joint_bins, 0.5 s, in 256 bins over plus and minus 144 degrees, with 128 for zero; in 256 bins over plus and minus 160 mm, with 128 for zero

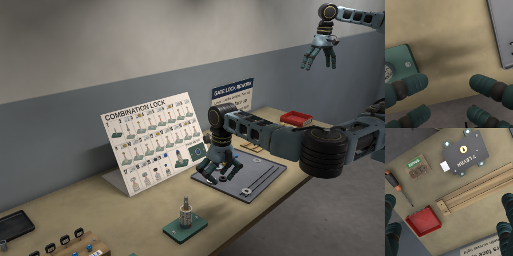R joints 146 32 -125 81 134 -98 -26, 471 -198 379, 0 0 -100, 45 90 0, 112, tips 19 -66 131, 19 66 131, -19 66 131, -19 -66 131. L joints 79 89 -80 98 -90 89 -95, 411 494 117, 0 0 -100, -24 -97 0, 37, tips 19 26 111, 19 -27 112, -19 -26 111, -19 26 111. Torso joints 656. Base. Camera -143 1153 660, 66 -64 -39, -69 -72 2

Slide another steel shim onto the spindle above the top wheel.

128 128 128 128 128 128 128 255 128 128 128 128 128 128 128 128 128 128 128 128 125 123 123 138 123 122 155 77 128 127 127 128 129 127 128 128 128 128 128 127 130 128 128 128
